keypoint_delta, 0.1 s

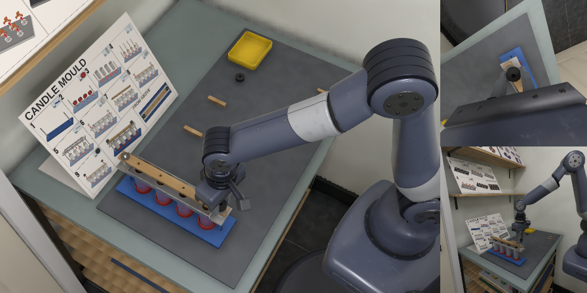R 10 981 503, 0 100 0, -66 0 -76, 29. Base. Camera 1166, 1 83 56, 100 -1 0

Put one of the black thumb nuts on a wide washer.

R502507511495499496508499505 B500500500
